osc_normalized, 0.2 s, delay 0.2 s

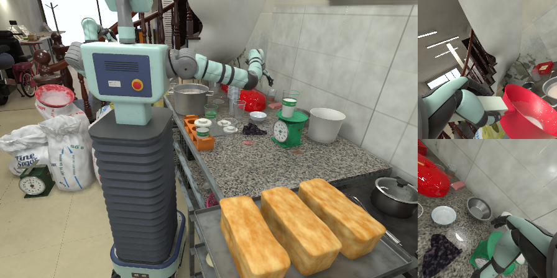R 445 -636 340, 5 11 -99, 46 -89 -7, 81, tips 12 -23 95, 18 102 96, 4 103 98. L 538 299 543, 43 -28 -86, -90 -5 -44, 27, tips 13 -18 105, 18 -57 105, 4 -58 105. Base. Camera -1030 -417 731, 88 6 -47, 8 -100 3

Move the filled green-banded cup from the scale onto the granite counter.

[-0.156, -0.306, 0.046, -0.043, 0.032, -0.146, -1.00, 0.000, 0.000, 0.000, 0.000, 0.000, 0.000, 0.000, 0.000, 0.000, 0.000, 0.000, 0.000, 0.000, 0.000, 0.000, 0.71, 0.000, 0.000, 0.000, 0.000, 0.000, 0.000, 0.000, 0.000, 0.000, 0.000, 0.000, 0.000]
